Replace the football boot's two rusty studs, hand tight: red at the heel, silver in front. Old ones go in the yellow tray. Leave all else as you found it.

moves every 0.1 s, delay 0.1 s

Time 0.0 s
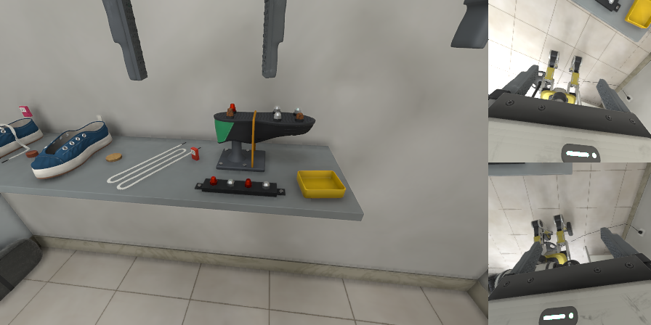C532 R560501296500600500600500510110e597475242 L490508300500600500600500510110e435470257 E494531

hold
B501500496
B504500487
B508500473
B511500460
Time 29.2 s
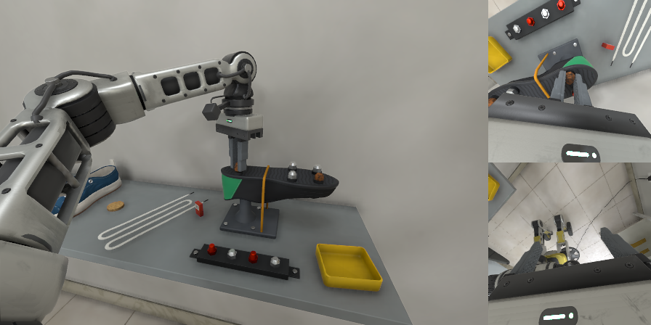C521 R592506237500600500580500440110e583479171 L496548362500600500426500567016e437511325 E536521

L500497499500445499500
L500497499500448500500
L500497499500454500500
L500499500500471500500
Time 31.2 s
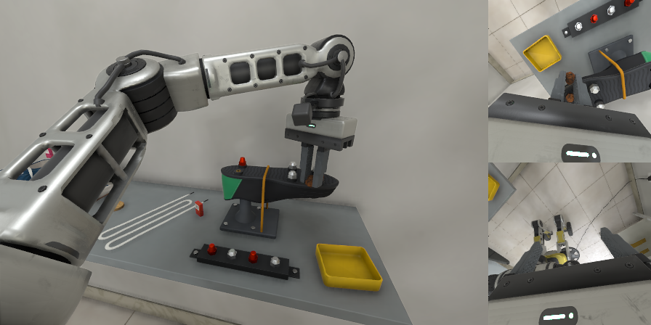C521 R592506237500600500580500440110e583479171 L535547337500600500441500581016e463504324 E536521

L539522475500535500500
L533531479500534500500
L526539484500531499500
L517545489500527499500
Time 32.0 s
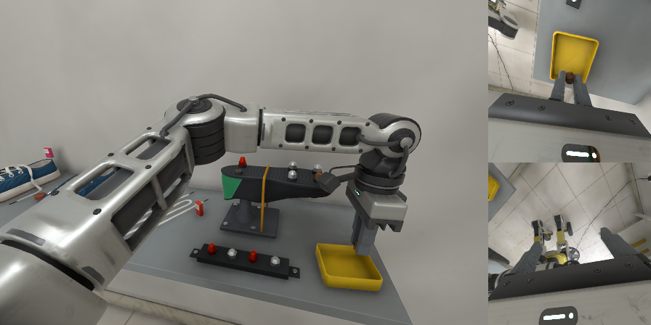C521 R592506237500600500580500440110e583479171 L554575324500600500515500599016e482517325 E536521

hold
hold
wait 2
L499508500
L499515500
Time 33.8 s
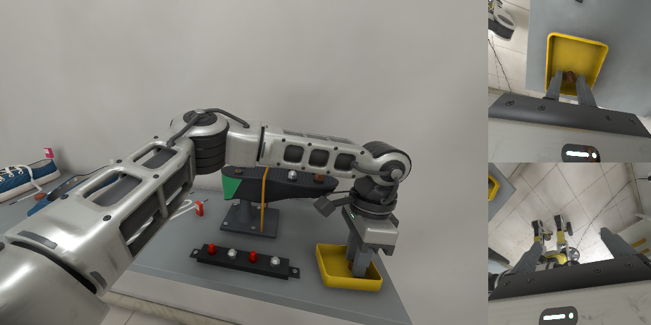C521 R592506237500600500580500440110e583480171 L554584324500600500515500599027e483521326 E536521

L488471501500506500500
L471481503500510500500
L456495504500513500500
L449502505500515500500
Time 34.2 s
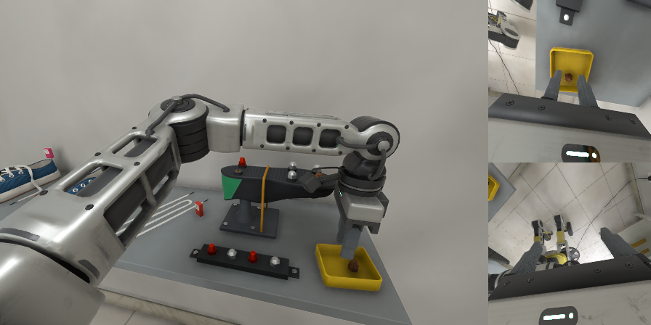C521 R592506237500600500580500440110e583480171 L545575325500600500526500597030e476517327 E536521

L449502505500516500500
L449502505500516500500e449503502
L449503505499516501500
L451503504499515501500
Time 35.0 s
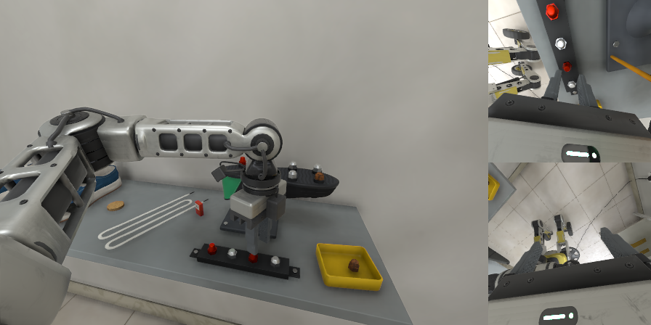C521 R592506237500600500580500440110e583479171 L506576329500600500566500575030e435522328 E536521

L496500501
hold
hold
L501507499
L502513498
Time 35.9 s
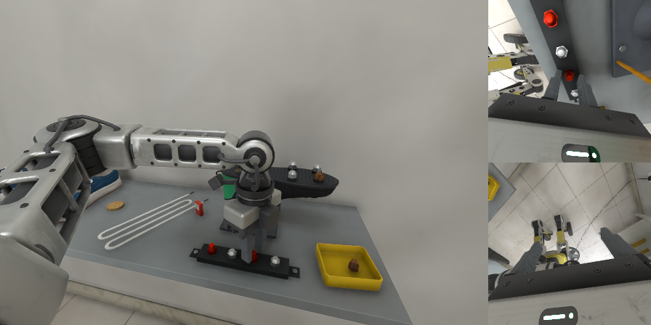C521 R592506237500600500580500440110e583479171 L504582329500600500568500573030e432525328 E536521

L500504500
L500501500500500500500
L500500500
L500500500500500500470
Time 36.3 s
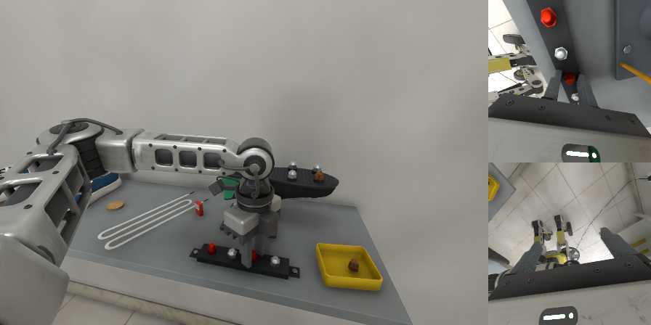C521 R592506237500600500580500440110e583479171 L504585329500600500569500573030e432526328 E536521

hold
hold
hold
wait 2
L500495500e500494499
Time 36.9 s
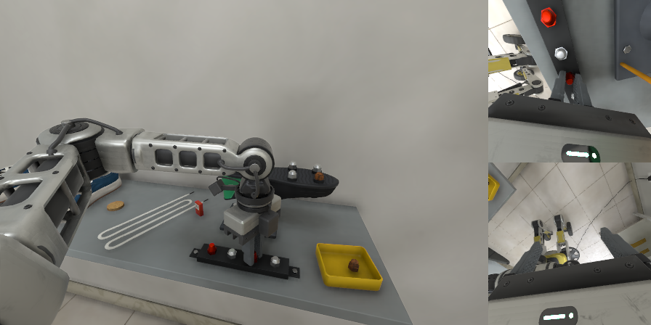C521 R592506237500600500580500440110e583479171 L504585329500600500569500573016e432526328 E536521

L500489500500499500500
L500480500500494500500
L500472500500487500500
L500462501500478500500
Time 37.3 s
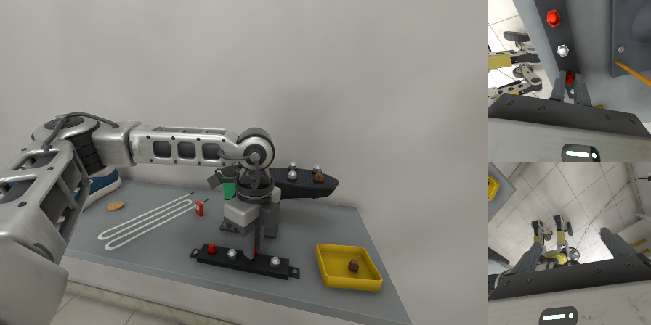C521 R592506237500600500580500440110e583480171 L504579329500600500564500577016e432524328 E536521

L499456503500471500500
L498455507500467500500
L497456512500465500500e503480494
L496458518500463500500e504480494
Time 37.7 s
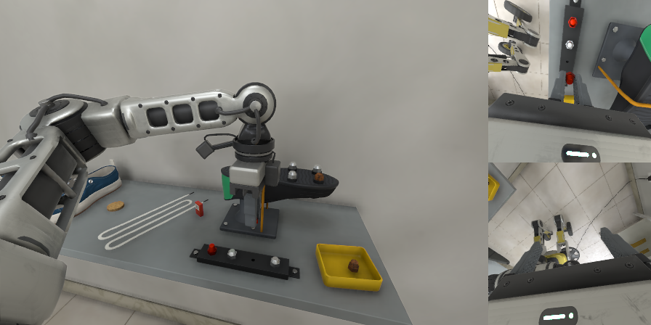C521 R592506237500600500580500440110e583480171 L504560331500600500525500597016e432518326 E536521

L494461524500461500500e505484495
L493467531500461500500e506487496
L492471535500461500500
L491475538500461501500
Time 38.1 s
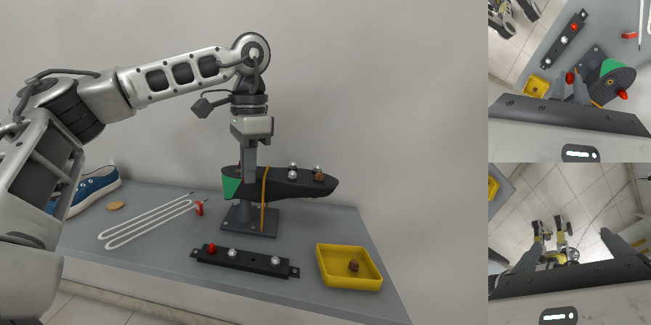C521 R592506236500600500580500440110e583479171 L501543342500600500467500595016e434510324 E536521

L490479539500462501500
L491487538501464500500
L492495533501466500500
L495506521501469500500
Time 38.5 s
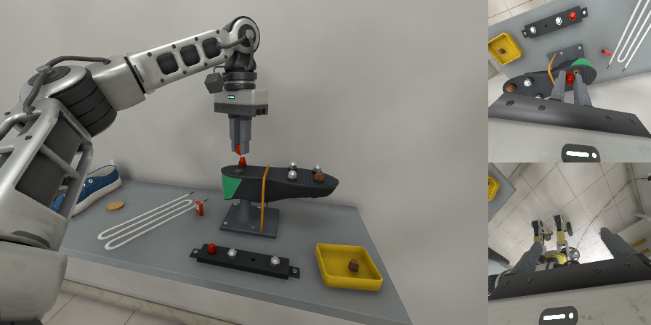C521 R592506237500600500580500440110e583479171 L497536359500600500422500562016e439507323 E536521

L498513508501473500500e497501500
L499510502500484500500
hold
hold
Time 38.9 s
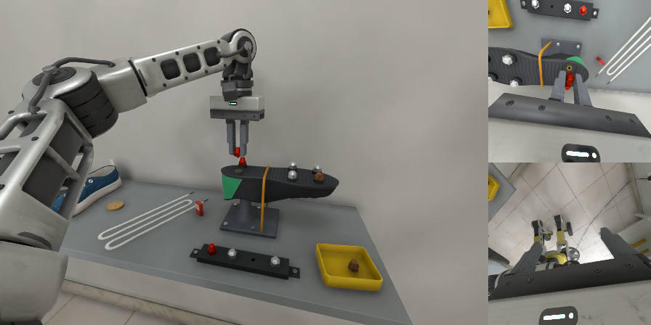C521 R592506237500600500580500440110e583479171 L496539362500600500406500535016e440507324 E536521

L500500500500500500500
L500502500
L500509500
L500516500
L500518500
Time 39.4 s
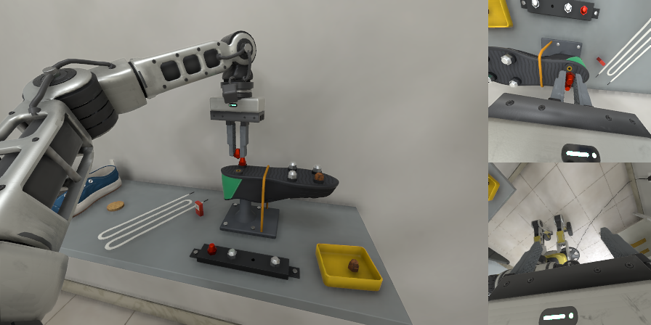C521 R592506237500600500580500440110e583479171 L496541362500600500406500535016e439508324 E536521

L501516500
L500512500
L500508500
hold
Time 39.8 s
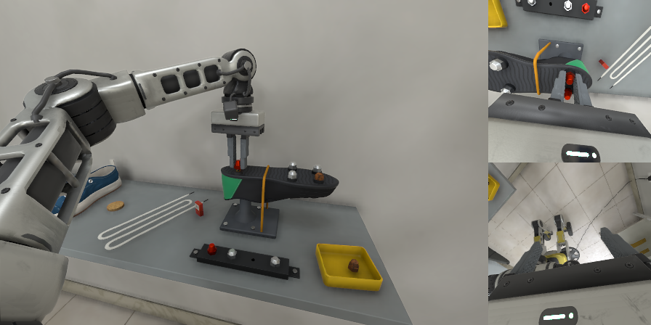C521 R592506237500600500580500440110e583479171 L496548362500600500406500535016e437511325 E536521

hold
hold
L500502500500523500500
L500502500500546500500
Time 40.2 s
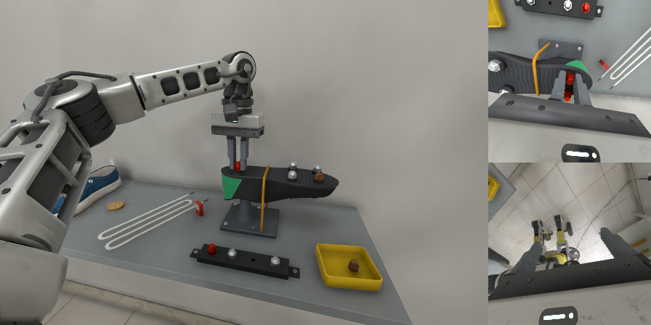C521 R592506237500600500580500440110e583480171 L496548362500600500408500538016e437511325 E536521

L500502500500556500500e499503501
L500502500500557500500
L500502500500556500500
L500502500500556500500
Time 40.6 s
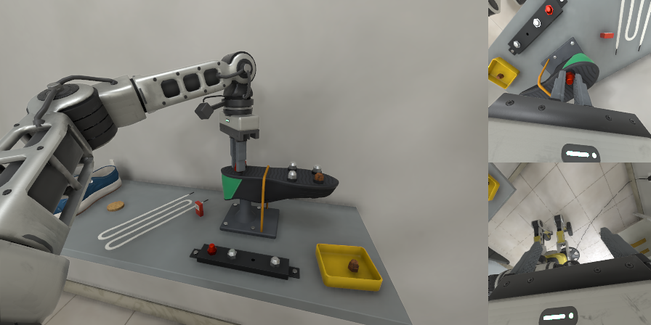C521 R592506237500600500580500440110e583480171 L496548362500600500464500593016e437512326 E536521

L500502500500557500500
L500502500500557500500e500502501
L500502500500556500500
L500502500500556500500
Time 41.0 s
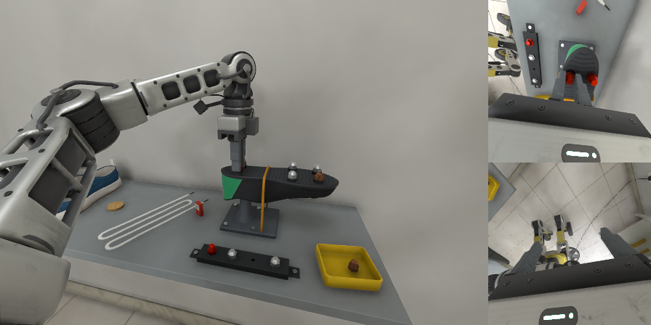C521 R592506237500600500580500440110e583480171 L496548362500600500545500590016e437514326 E536521

L500502500500557500500
L500502500500557500500
L500502500500557500500e499502500
L500502500500557500500
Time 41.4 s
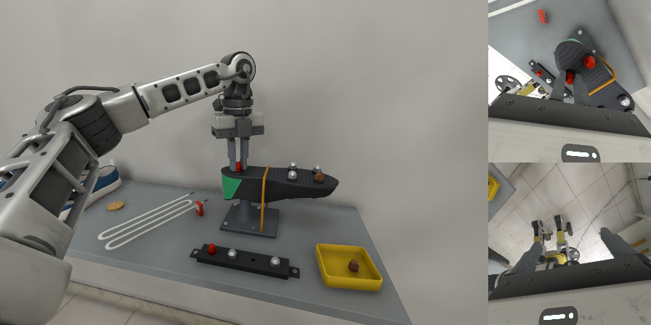C521 R592506237500600500580500440110e583480171 L496548362500600500596500527016e437516327 E536521

L500502500500556501500
L500502500500556500500
L500502500500556500500
L500502500500551501511e500501500
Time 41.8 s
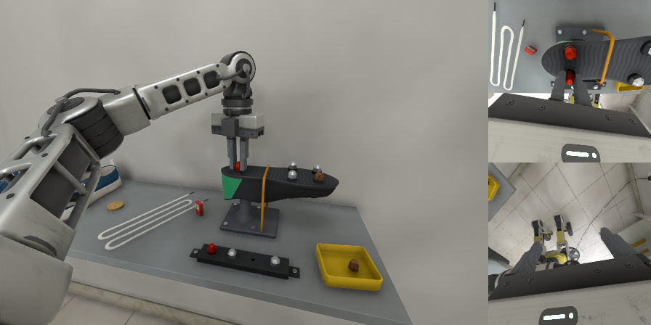C521 R592506237500600500580500440110e583479171 L496548362500600500585500447016e438517327 E536521

L500502500500532500500
hold
L500499500500502500500
hold
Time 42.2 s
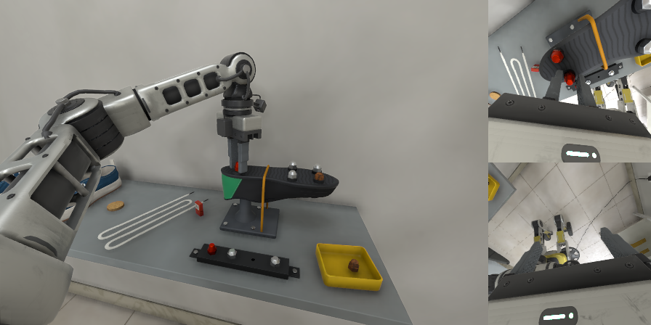C521 R592506237500600500580500440110e583479171 L496549362500600500559500419027e438517328 E536521

hold
hold
L500500500500486500500
L500500500500471500500
L500500500500458500500
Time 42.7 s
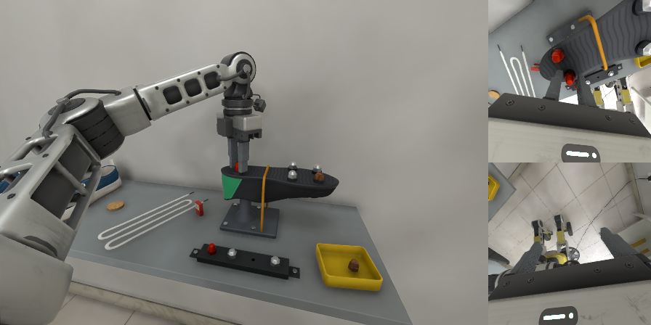C521 R592506237500600500580500440110e583479171 L496549362500600500565500424027e438517328 E536521

L500500500500450500500
L500500500500446500500e499495498
L500500500500444500500
L500500499500444500500
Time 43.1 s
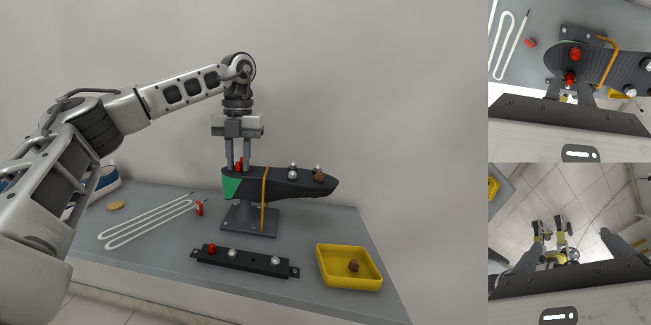C521 R592506237500600500580500440110e583479171 L496549362500600500599500484027e438516327 E536521

L500500500500444500500
L500500500500444500500
L500500500500444500500e500494498
L500500500500444500500
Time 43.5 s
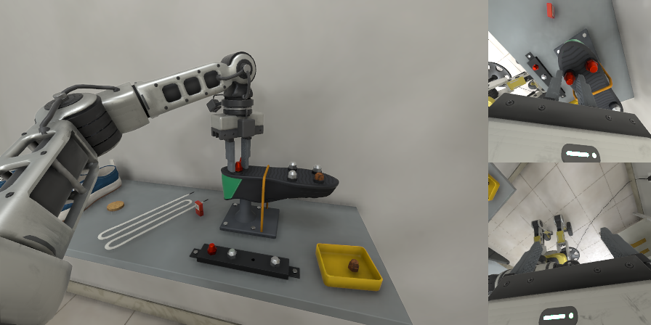C521 R592506237500600500580500440110e583479171 L496549362500600500578500563027e437515327 E536521

L500499500500444500500
L500500500500445500500
L500500500500445500500
L500500500501444500500e499494497
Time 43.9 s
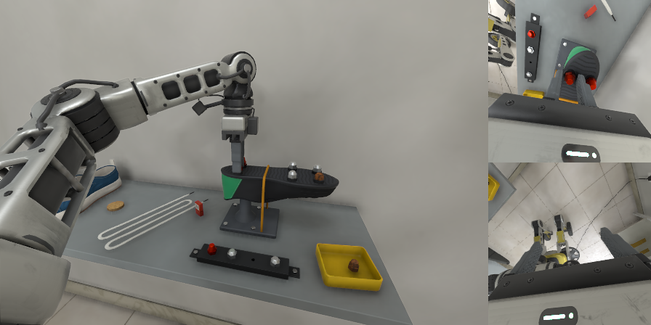C521 R592506237500600500580500440110e583479171 L496549362500600500506500600027e437514326 E536521

L500500500501444500500
L500499500500444500500
L500500500500444500500
L500500500500444500500
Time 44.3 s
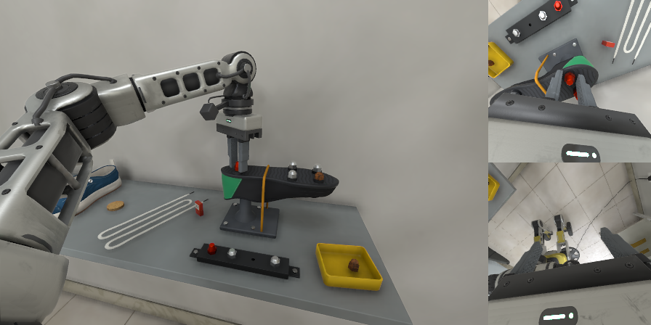C521 R592506236500600500580500440110e583479171 L496548362500600500430500572027e437512325 E536521

L500500500500445500500e499494497
L500500500500445500500
L500499500500444500500
L500500500500444500500
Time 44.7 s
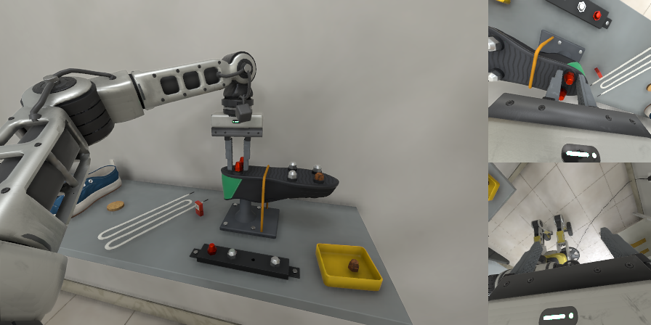C521 R592506237500600500580500440110e583479171 L496548362500600500400500497027e437510324 E536521

L500500500500444500500e500494497
L500500500500444500500
L500499500500446500500
L500500500500457500500
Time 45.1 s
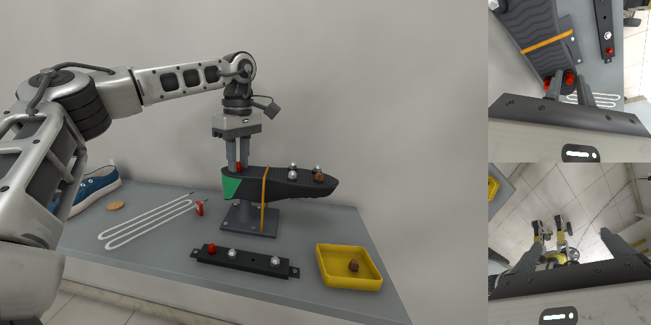C521 R592506237500600500580500440110e583479171 L496548362500600500435500424027e437508323 E536521

L500500500500470500500
L500500500500485500500
L500500500500495500500
hold
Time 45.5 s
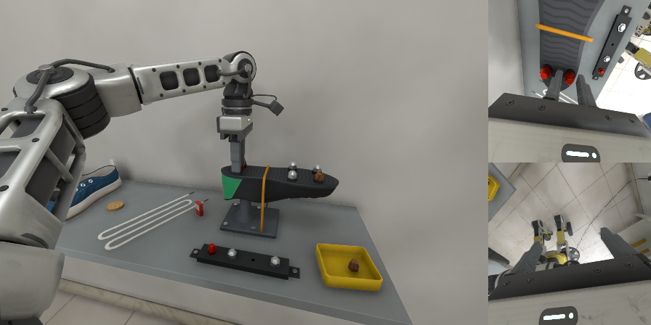C521 R592506237500600500580500440110e583479171 L496548362500600500477500403027e437507323 E536521

L500500500500500500473
hold
hold
hold
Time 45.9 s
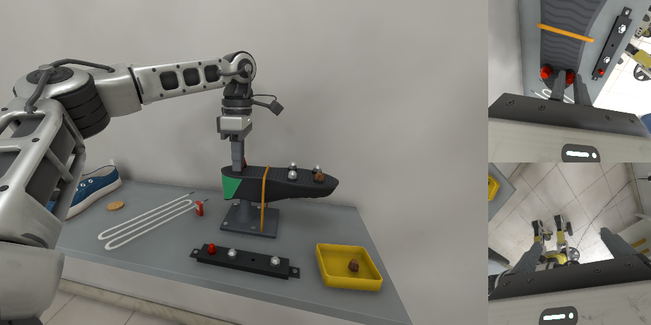C521 R592506237500600500580500440110e583479171 L496548362500600500478500402016e437507323 E536521

L500500500500504500500
L500500500500524500500
L500500500500544500500e499502501
L500500500500553500500
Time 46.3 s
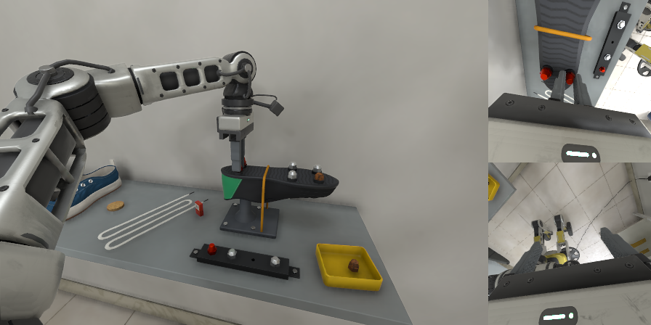C521 R592506237500600500580500440110e583479171 L496548362500600500464500407016e437507323 E536521

L500500499500555500500
L500500499500556500500
L500500499500556500500
L500500499500556500500e500503501
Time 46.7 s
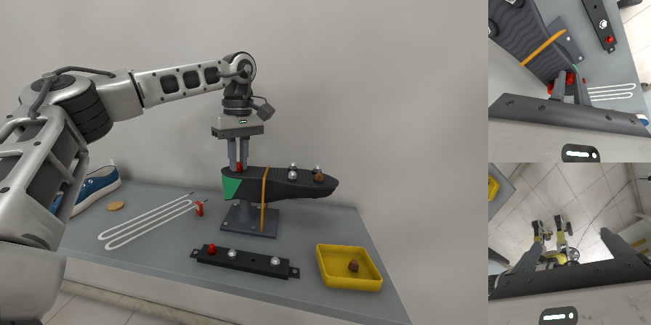C521 R592506237500600500580500440110e583480171 L496549362500600500408500462016e437510324 E536521

L500500499500556500500
L500500499500556500500
L500500499500556500500
L500500499500556500500e500502501
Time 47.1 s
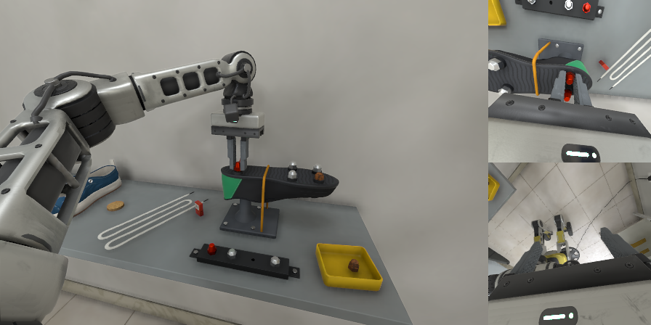C521 R592506236500600500580500440110e583479171 L496548362500600500410500543016e437511325 E536521

L500500499500556500500
L500500499500556500500
L500500500500556500500
L500500500500556500500
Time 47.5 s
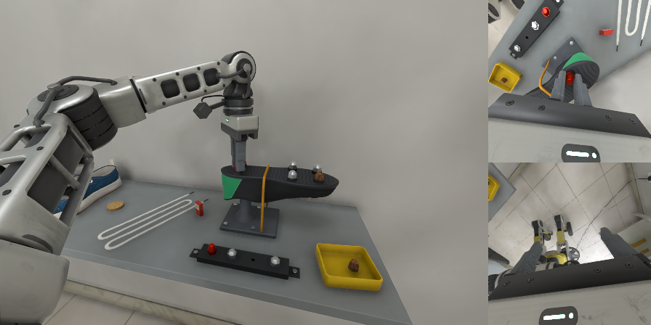C521 R592506237500600500580500440110e583479171 L496548362500600500471500596016e437513326 E536521

L500500500500556500500e501501501
L500500500500556500500
L500500500500555500500
L500500500500555500500
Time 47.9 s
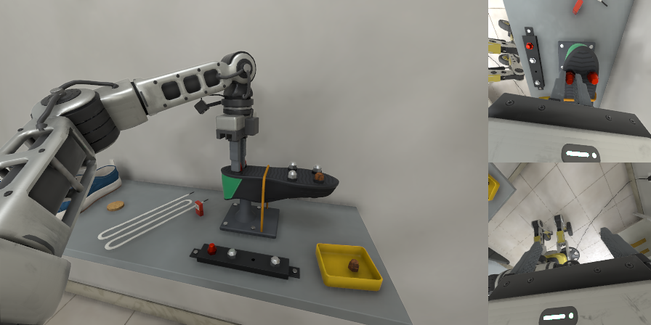C521 R592506237500600500580500440110e583479171 L496548362500600500552500586016e437514326 E536521

L500500500500556500500
L500500500500556500500e500501500
L500500500500556500500
L500500500500556500500
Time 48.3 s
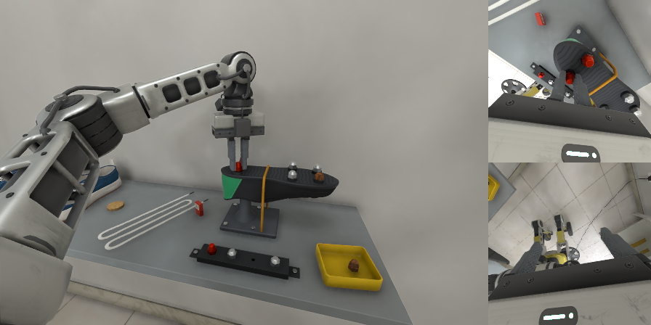C521 R592506237500600500580500440110e583479171 L496548362500600500598500520016e437516327 E536521

L500500500500555500500
L500500500500553500500
L500500500500548500511e499500500
L500500500500529500500
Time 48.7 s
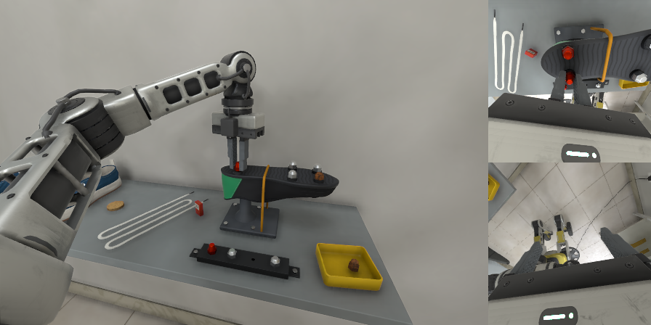C521 R592506237500600500580500440110e583479171 L496548362500600500582500442016e438517328 E536521

L500500500500510500500
L500500500500502500500
L500500500
hold
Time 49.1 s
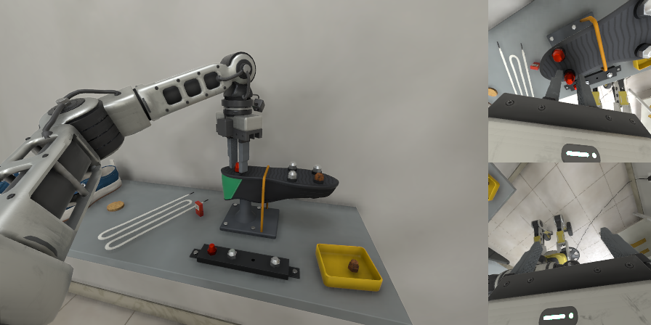C521 R592506237500600500580500440110e583480171 L496549362500600500564500423027e438517327 E536521

hold
L500500500500476500500
L500500500500453500500
L500500500500445500500
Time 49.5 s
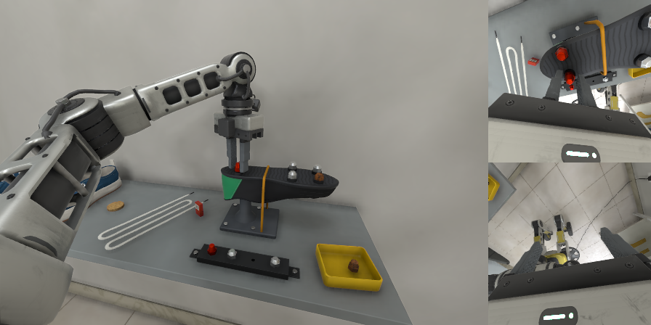C521 R592506237500600500580500440110e583480171 L496549362500600500580500440027e438517328 E536521

L500500500500445500500
L500500500500444500500e499495498
L500500499500444500500
L500500499500444500500
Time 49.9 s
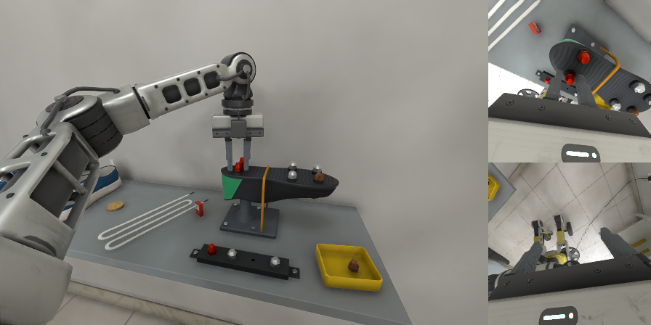C521 R592506237500600500580500440110e583480171 L496549362500600500598500518027e437516327 E536521

L500500500500444500500
L500500501500445500500e499495497
L500500500500445500500
L500499500500444500500
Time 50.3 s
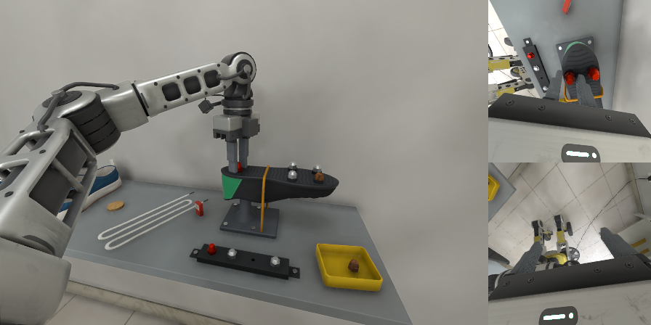C521 R592506236500600500580500440110e583479171 L496549362500600500553500585027e437514326 E536521

L500500500500444500500
L500500500500444500500
L500500500501444500500e499494498
L500500500501444500500
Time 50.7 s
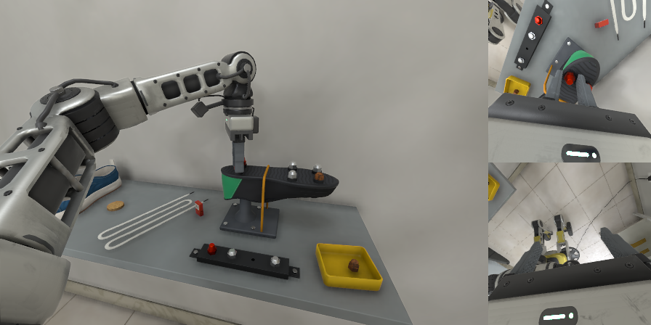C521 R592506237500600500580500440110e583479171 L496548362500600500472500596027e437513326 E536521

L500500500500444500500
L500501500500444500500
L500500500500445500500e500494497
L500499500500445500500
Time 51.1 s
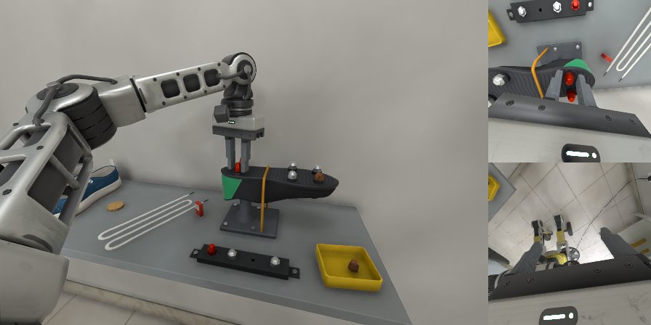C521 R592506237500600500580500440110e583480171 L496549362500600500410500544027e437512325 E536521

L500499500500444500500
L500500500500444500500
L500500500500444500500
L500500500500444500500e500494497
